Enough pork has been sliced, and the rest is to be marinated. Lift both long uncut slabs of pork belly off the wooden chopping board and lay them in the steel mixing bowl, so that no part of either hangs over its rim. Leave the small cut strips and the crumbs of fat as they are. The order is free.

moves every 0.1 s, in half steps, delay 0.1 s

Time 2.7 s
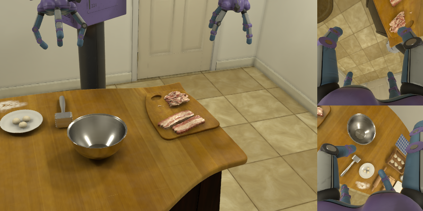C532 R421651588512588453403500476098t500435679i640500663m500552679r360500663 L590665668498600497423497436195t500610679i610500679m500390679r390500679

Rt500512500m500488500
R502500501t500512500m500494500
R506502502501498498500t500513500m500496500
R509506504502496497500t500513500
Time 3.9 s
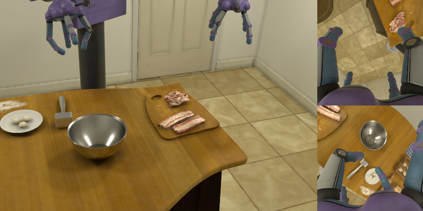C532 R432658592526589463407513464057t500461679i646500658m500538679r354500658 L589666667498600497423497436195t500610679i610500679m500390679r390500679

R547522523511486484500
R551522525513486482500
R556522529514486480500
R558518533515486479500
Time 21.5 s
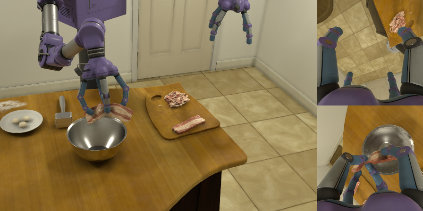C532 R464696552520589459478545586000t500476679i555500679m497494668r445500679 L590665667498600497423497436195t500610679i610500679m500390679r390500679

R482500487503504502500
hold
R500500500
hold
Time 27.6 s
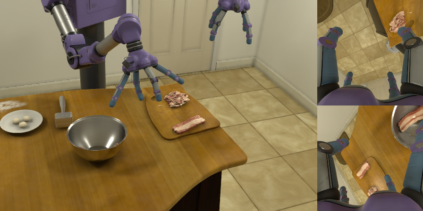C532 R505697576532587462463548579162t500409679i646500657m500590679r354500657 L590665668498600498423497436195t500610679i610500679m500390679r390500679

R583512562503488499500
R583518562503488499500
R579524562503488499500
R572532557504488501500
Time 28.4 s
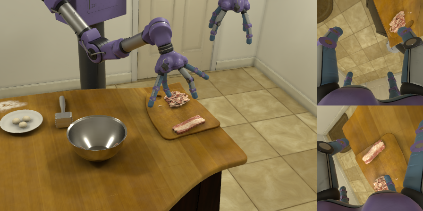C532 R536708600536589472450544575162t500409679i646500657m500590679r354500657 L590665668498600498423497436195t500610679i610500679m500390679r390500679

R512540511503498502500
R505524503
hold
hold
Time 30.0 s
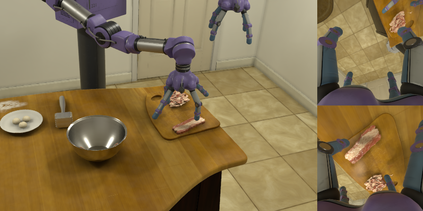C532 R538729606504600496436506577159t500411679i646500657m500589679r354500657 L590665668498600497423497436195t500610679i610500679m500390679r390500679

R500538500
R500534500500500500500
R503524499
R503512499
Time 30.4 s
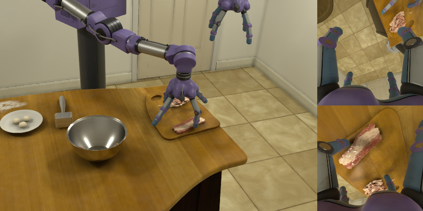C532 R538737606502600498436503577159t500411679i646500657m500589679r354500657 L590665667498600497423497436195t500610679i610500679m500390679r390500679

hold
R500500500
hold
Rt500505500m500494500
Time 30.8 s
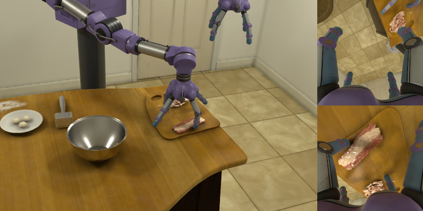C532 R538738606502600498436503577159t500411679i646500657m500589679r354500657 L590665668498600497423497436195t500610679i610500679m500390679r390500679

R499500502t500511500m500488500
R498502503502500501500t500510500m500488500
R498502503t500508500m500488500
R498502503501500503500m500488500
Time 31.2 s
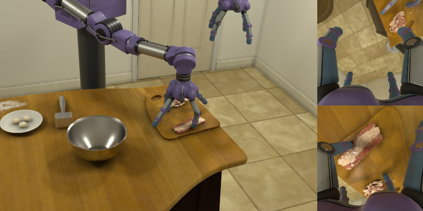C532 R538738607502600498436503577138t500420678i646500657m500578679r354500657 L590665668498600497423497436195t500610679i610500679m500390679r390500679

R497502505t500506500m500488500
R497502505502500501500t500508500m500488500
R497504505t500509500m500488500
R497504505503500502500t500512500m500488500
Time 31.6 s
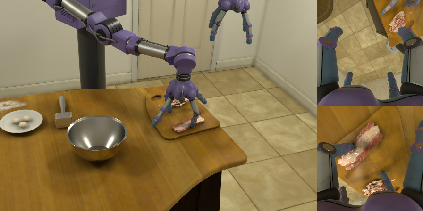C532 R538738607501600499436502577118t500426678i646500657m500563679r354500657 L590665668498600497423497436195t500610679i610500679m500390679r390500679

R497504505t500512500m500488500
R497502505t500512500m500488500
Rt500512500m500488500
Rt500512500m500488500
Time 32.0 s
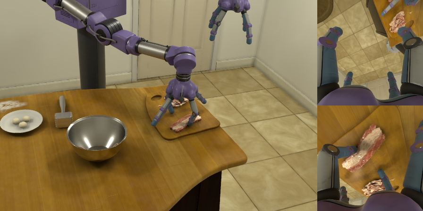C532 R537738608501600499436501577091t500438679i646500657m500549679r354500657 L590665668498600497423497436195t500610679i610500679m500390679r390500679

Rt500512500m500489500
Rt500512500m500495500
Rt500512500m500496500
Rt500512500
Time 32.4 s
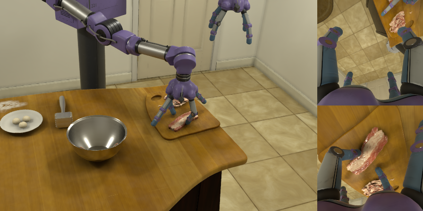C532 R537738608500600500436501577066t500452679i646500657m500538679r354500657 L590665668498600497423497436195t500610679i610500679m500390679r390500679

Rt500503499m500495499
Rt500511495i497500503m500481492r505500504
Rt500504499i499500500m500496499r501500500
Rt500513496i497500502m500487494r504500503
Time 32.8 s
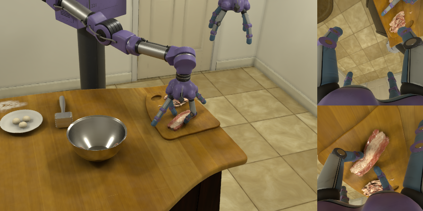C532 R537739608500600500436500577044t500462677i645500659m500526675r356500659 L590665668498600497423497436195t500610679i610500679m500390679r390500679

Rt500499502i502500498m500510504r497500498
Rt500498501m500503502
Rt500497503m500513505
Rm500507502
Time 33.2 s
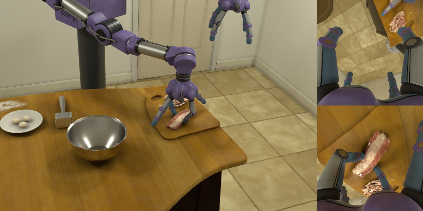C532 R537739608500600500436500577047t500464678i646500657m500530677r354500658 L590665668498600497423497436195t500610679i610500679m500390679r390500679

Rt500500502m500505501
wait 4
Rt500501500
hold
Rt500500499
hold
hold
R500504500500484500500t500505500m500495500
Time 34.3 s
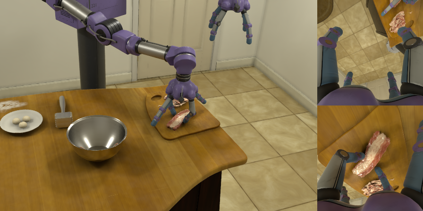C532 R537739608500600500436500577052t500464679i646500657m500536679r354500658 L590665668498600497423497436195t500610679i610500679m500390679r390500679

R500506500500470500500
R500506500502478501500t500505500m500495500
Rt500505500m501495500
Rt500505500m501495500
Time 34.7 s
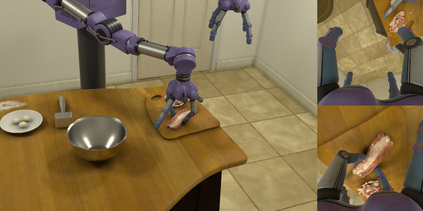C532 R537739608500600500426500567044t500468679i646500657m499532679r354500658 L590665668498600497423497436195t500610679i610500679m500390679r390500679

R497506501500500500500t500505500m501494500
Rt500501499m500494499
Rt500500499m500493499
R499508502m500493499
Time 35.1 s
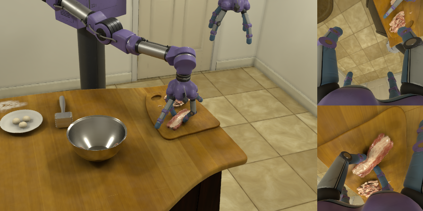C532 R537739608500600500426500567038t500471680i646500657m500529680r354500658 L590665668498600497423497436195t500610679i610500679m500390679r390500679

hold
Rm501493499
R500510500m501493499
Rm501493499
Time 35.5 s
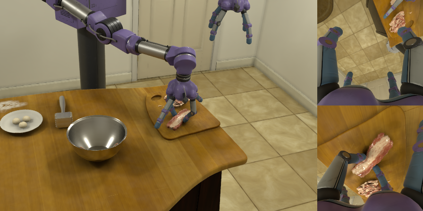C532 R537739608500600500426500567037t500469679i646500657m499526680r354500658 L589665668498600497423497436195t500610679i610500679m500390679r390500679

Rm500492499
Rm500496498
Rt500511496i496500503m500484492r502500502
Rt500519491i493500506m501473484r506500505
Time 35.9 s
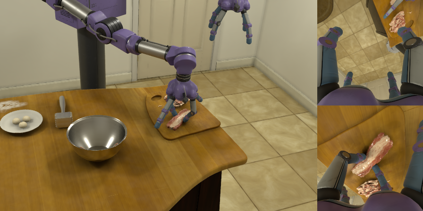C532 R537739608500600500426500567035t500469679i646500657m499523680r354500658 L589665668498600497423497436195t500610679i610500679m500390679r390500679

Rt500523488i492500506m501467479r509500508
Ri492500506m501472481r508500507
Ri492500506m500477484r508500506
R499502502i492500505r508500506
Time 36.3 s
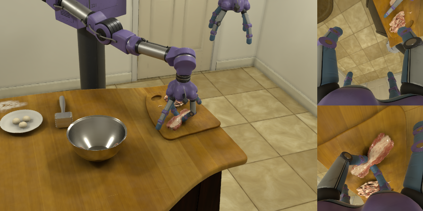C532 R537739608500600500426500567014t500477676i638500664m500511674r362500664 L590665668498600497423497436195t500610679i610500679m500390679r390500679

R499500502i492500505m501480486
Ri492500505r502500501
R500504500i492500505
Ri492500504
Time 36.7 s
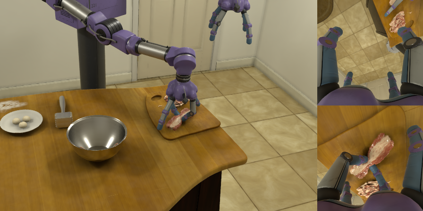C532 R537739608500600500426500567013t500478676i628500670m499510673r371500671 L590665668498600497423497436195t500610679i610500679m500390679r390500679

Ri492500504r503500502
Ri493500504r505500503
Rr504500502
R497502501
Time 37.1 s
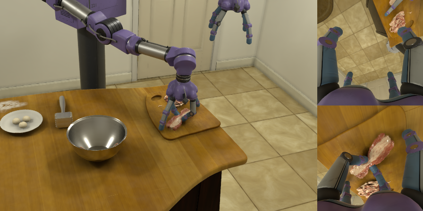C532 R537739608500600500426500567012t500478676i618500675m499510673r374500673 L590665668498600497423497436195t500610679i610500679m500390679r390500679

R497498501r502500501
R500494500i499500500r504500502
R500490500m501481487
R500484500
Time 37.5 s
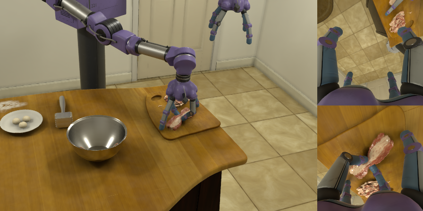C532 R537739608500600500426500567011t500478676i616500677m499509673r377500674 L590665668498600497423497436195t500610679i610500679m500390679r390500679

R499474502497500498500r502500501
R499466502496500495500r502500501
R496462502494500491500t500516491
R496460502492500490500r502500500
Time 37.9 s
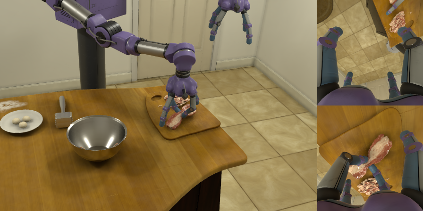C532 R537734609502600498426503567010t500478676i615500677m498508672r380500676 L590665668498600497423497436195t500610679i610500679m500390679r390500679

R495462504492500487500
R495462504489500485500r502500501
R494468505489500485500m502482488r502500501
R494474505489500488500
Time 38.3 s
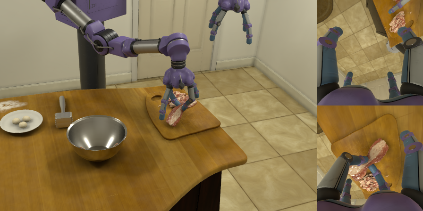C532 R536725609512599491427515566009t500479676i615500677m498507672r383500676 L590665668498600497423497436195t500610679i610500679m500390679r390500679

R496478502492500490500
R498484503494500491500
R499490502t500516491
hold
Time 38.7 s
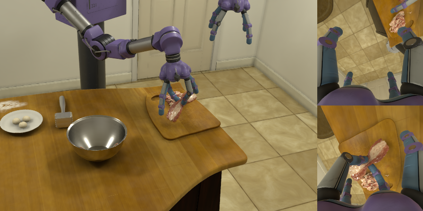C532 R535721609521597485429526565008t500479676i615500677m498506672r385500677 L590665668498600497423497436195t500610679i610500679m500390679r390500679

R500500500500500500500
hold
hold
hold
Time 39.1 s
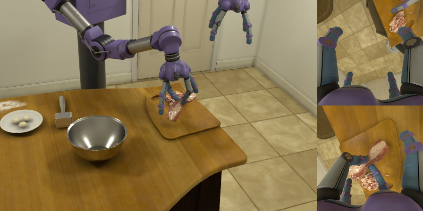C532 R535720609521596484429526565008t500479676i615500677m498506672r385500677 L590665668498600497423497436195t500610679i610500679m500390679r390500679

Rt500517490
Ri498500500r501500500
Ri488500505r511500504
Ri487500505r513500505
Ri486500505r514500505
Ri486500504r514500504
Ri486500503r514500503
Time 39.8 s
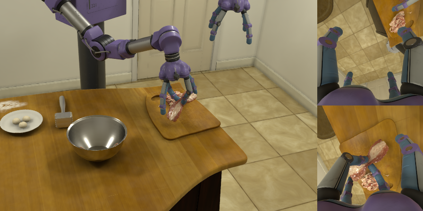C532 R535720609521596484429526565007t500479676i602500682m498506672r397500682 L590665668498600497423497436195t500610679i610500679m500390679r390500679

Ri486500503r514500503
Ri486500502r514500502
Ri488500501r512500502
Ri491500500r509500501
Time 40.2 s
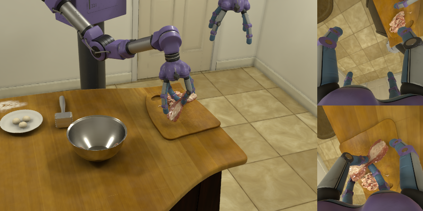C532 R535720609521596484429526565007t500479676i585500686m498506672r414500685 L590665668498600497423497436195t500610679i610500679m500390679r390500679

Ri493500500r507500500
Ri494500500
Ri494500499r504500499
R500494500498500499500i494500499r505500499
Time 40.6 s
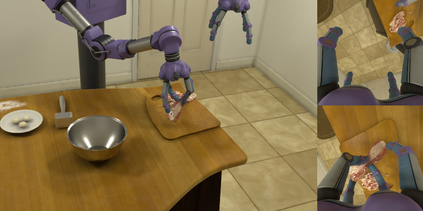C532 R535720609521596484429526565007t500479676i575500686m498506672r424500686 L590665668498600497423497436195t500610679i610500679m500390679r390500679

R497478498496500495500i495500499r505500499
R492460494494502491500i495500498r506500499
R483448486492504487500i495500498r506500499
R472440473490506486500i495500498r506500498
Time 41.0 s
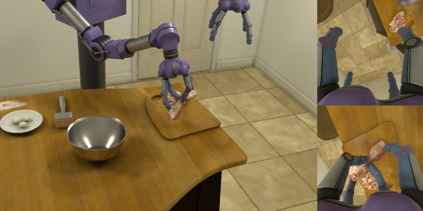C532 R535716609525595482430531565007t500479676i568500684m498506672r430500685 L590665668498600497423497436195t500610679i610500679m500390679r390500679

R456440458489510488500i494500498r505500498
R444444447489512488500i494500498r505500498
R436452441491512489500i494500498r506500498
R431462438493514493500i495500498r506500498
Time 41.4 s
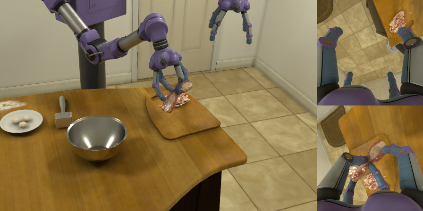C532 R526703600533590472438542566007t500479676i560500682m498506672r436500683 L590665668498600497423497436195t500610679i610500679m500390679r390500679

R426472434493516495500i496500498r506500498
R425480433495516497500r506500498
R423486432497516498500
R422490434498516499500
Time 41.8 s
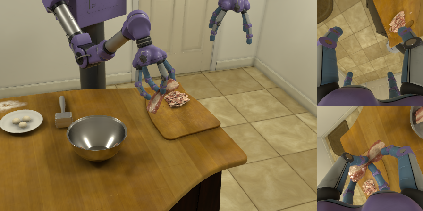C532 R511696586533587464448548570006t500479676i555500679m498505671r442500680 L590665668498600497423497436195t500610679i610500679m500390679r390500679

R421494435498516499500
R421496435500516500500
R421498435500516500500
R420500437500516500500
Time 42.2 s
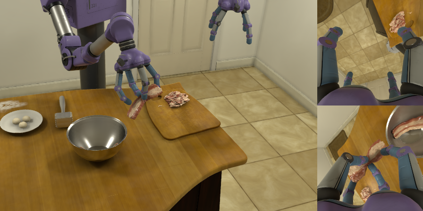C532 R494695572529587460457549576006t500479676i555500679m498505671r444500679 L590665667498600497423497436195t500610679i610500679m500390679r390500679

R418502439502516501500
R419502441502516501500
R424500445502516501500
R429500451501514503500
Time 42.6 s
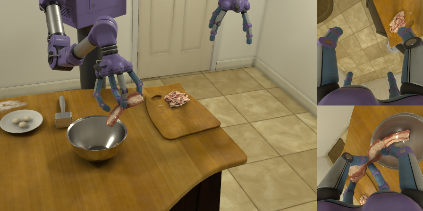C532 R476695558524587458466548581006t500479676i555500679m499505671r444500679 L590665667498600497423497436195t500610679i610500679m500390679r390500679

R438500457502512504500
R447502464503510502500
R457502470504508501500m501485489
R469502478505506503500
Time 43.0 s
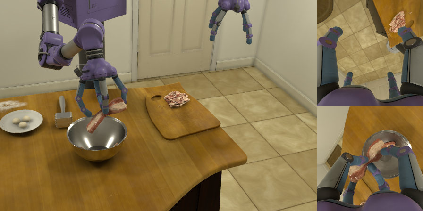C532 R462696548519589458473546585005t500479676i555500679m499504670r445500679 L590665667498600497423497436195t500610679i610500679m500390679r390500679

R484500489
hold
hold
hold
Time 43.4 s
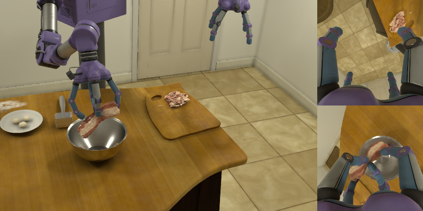C532 R458696545517590460474543586002t500480676i555500679m500502669r445500679 L590665668498600497423497436195t500610679i610500679m500390679r390500679

hold
hold
R500500500501500498500
hold
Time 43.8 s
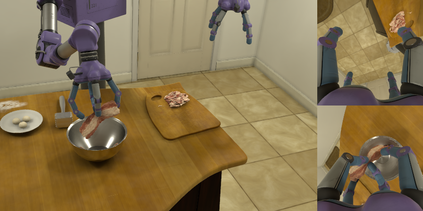C532 R458696545516590459474544586002t500480676i555500679m501502669r445500679 L590665668498600497423497436195t500610679i610500679m500390679r390500679

hold
hold
hold
hold
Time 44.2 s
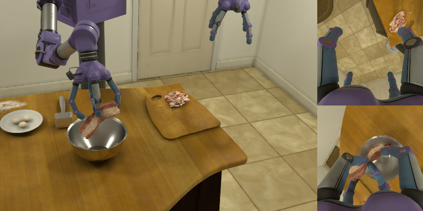C532 R458696545517590460475543587002t500480676i555500679m501502669r445500679 L590665668498600497423497436195t500610679i610500679m500390679r390500679

R495520504
R489542505
R487560505
R489568505
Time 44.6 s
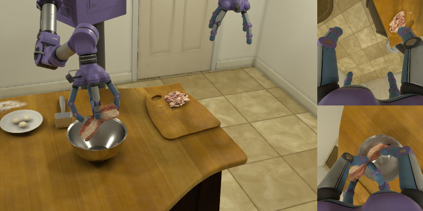C532 R457700546517590460475543587002t500480676i555500679m501501669r445500679 L590665668498600497423497436195t500610679i610500679m500390679r390500679

R493572503
R497570501
R500560500
R500550500
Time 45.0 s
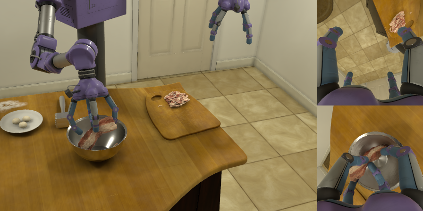C532 R455716546517590460475543587002t500480676i555500679m501501668r445500679 L590665667498600497423497436195t500610679i610500679m500390679r390500679

R500542500
R497534501
R497518501
hold
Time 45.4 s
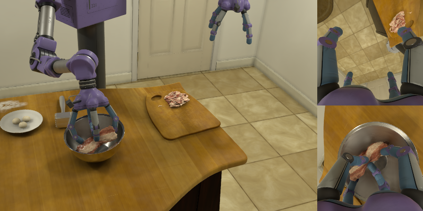C532 R455725547517590460475543587001t500480676i555500679m501501668r445500679 L590665668498600497423497436195t500610679i610500679m500390679r390500679

hold
Rt500486501m499511506r486500500
Rm499507501
Rt500485501m500507501r486500500
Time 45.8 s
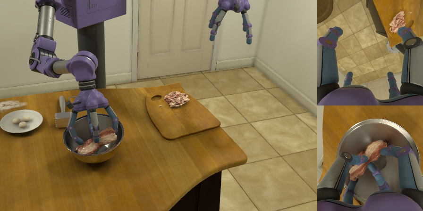C532 R455725547517590460475543587012t500473676i554500679m500505671r439500680 L590665668498600497423497436195t500610679i610500679m500390679r390500679

Rt500482503m501507501r490500499
Rm501509502
Rt500492501m500509502
Rm500510503
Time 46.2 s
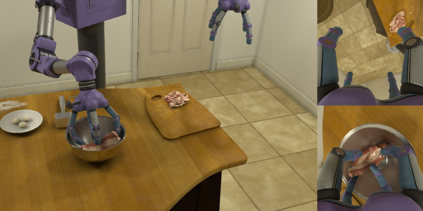C532 R455725547517590460475543587041t500454679i554500679m500514672r426501679 L590665667498600497423497436195t500610679i610500679m500390679r390500679

Rm500511504
Rm500511503
Rm500511503
Rm500511502
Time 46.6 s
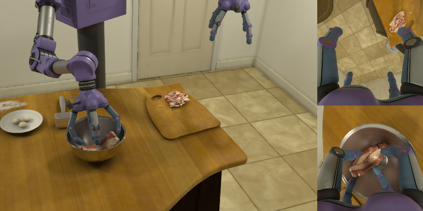C532 R455725547517590460475543587055t500453679i554500679m500527675r425501679 L590665667498600497423497436195t500610679i610500679m500390679r390500679

Rm500512502
R501500498499498502500m500512502
R502492497497486508500m500512502
R502484494496472512500m500508501
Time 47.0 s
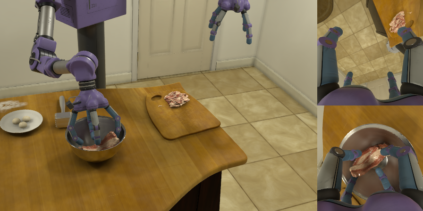C532 R455725546517590460473543586069t500453679i554500679m500541678r425501679 L590665668498600497423497436195t500610679i610500679m500390679r390500679

R502482494494466515500
R502488494493466514500
R501492496493466514500
R499492494494464515500
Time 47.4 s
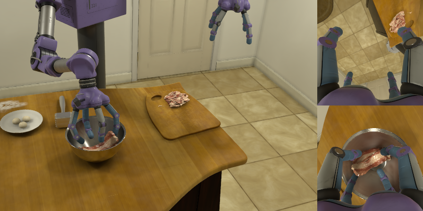C532 R456722545517590460448543574075t500453679i554500679m500547679r425501679 L590665668498600497423497436195t500610679i610500679m500390679r390500679

R501492496493464517500
R501492498494468515500
R500496500496480509500
hold
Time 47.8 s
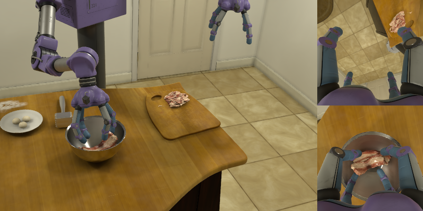C532 R456720544517590460427538556075t500453679i554500679m500547679r425500679 L590665668498600497423497436195t500610679i610500679m500390679r390500679

hold
hold
Rr487500500
hold
Rr488500500
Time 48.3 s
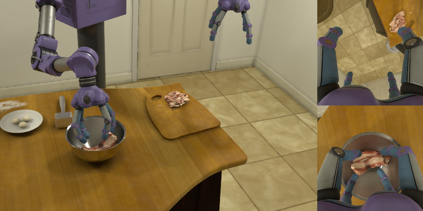C532 R456720544517590460426538555075t500453679i554500679m500547679r422500679 L590665668498600497423497436195t500610679i610500679m500390679r390500679

Rr492500500
Rr491499500
Rr490499499
Rr490499498
